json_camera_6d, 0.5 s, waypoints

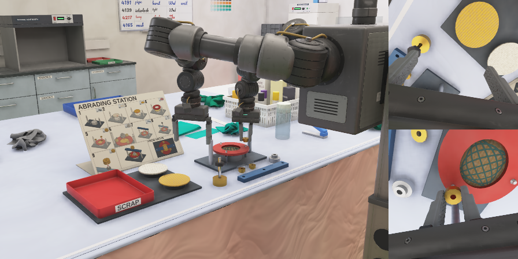R 214 36 1684, 1 96 28, -97 -6 24, 25. L -7 34 1426, 2 96 28, -93 -8 36, 110. Base. Camera 596, -2 -96 -28
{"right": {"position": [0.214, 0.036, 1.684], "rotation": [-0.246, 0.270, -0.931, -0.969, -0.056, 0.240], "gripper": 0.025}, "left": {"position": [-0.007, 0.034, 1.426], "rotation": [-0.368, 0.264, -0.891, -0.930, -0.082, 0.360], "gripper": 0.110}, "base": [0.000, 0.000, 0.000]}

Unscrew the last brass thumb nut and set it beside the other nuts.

{"right": {"position": [0.244, 0.048, 1.651], "rotation": [-0.962, 0.093, -0.257, -0.273, -0.257, 0.927], "gripper": 0.014}, "left": {"position": [-0.007, 0.034, 1.426], "rotation": [-0.368, 0.265, -0.891, -0.930, -0.082, 0.359], "gripper": 0.110}, "base": [0.000, 0.000, 0.000]}
